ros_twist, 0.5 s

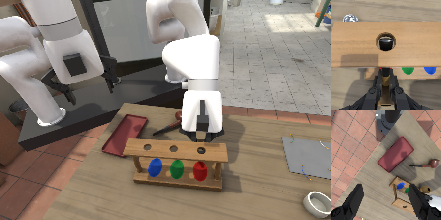R 424 -76 215, 0 0 -100, 0 100 0, 89. L 617 140 74, 49 -31 -82, -54 -84 0, 14. Camera 856 -23 462, -72 24 -66, 40 91 -10

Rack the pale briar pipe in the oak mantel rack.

right_twist: {linear: {x: 0.000, y: 0.000, z: 0.000}, angular: {x: 0.00, y: 0.00, z: 0.00}}
right_gripper: {position: 0.089}
left_twist: {linear: {x: 0.030, y: -0.023, z: 0.012}, angular: {x: -0.21, y: -0.32, z: -0.02}}
left_gripper: {position: 0.000}
